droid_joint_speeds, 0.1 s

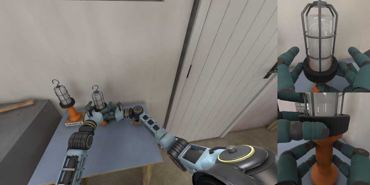R joints 24 12 -15 69 102 -51 3, 616 -54 74, 49 87 -7, 87 -50 -1, 26, tips 19 -20 130, 19 22 131, -19 22 130, -19 -20 131. L joints 15 -3 -29 95 6 -26 89, 610 -55 152, 85 -51 -11, -52 -86 -1, 98, tips 19 57 131, 19 -57 131, -19 -50 130, -19 38 130. Torso joints 647. Base. Camera 129 -42 580, 70 -38 -61, -48 -88 0

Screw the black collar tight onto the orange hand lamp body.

[0.00, 0.00, 0.00, 0.01, -0.01, 0.01, 0.01, 0.90, 0.000, 0.000, 0.000, 0.000, 0.000, 0.000, 0.000, 0.000, 0.000, 0.000, 0.000, 0.000, 0.32, -0.01, 0.02, -0.42, 0.18, 0.15, -0.03, 0.12, 0.000, 0.000, 0.000, 0.000, 0.000, 0.000, 0.000, 0.000, 0.000, 0.000, 0.000, 0.000, 0.000, 0.000, 0.000, 0.00]
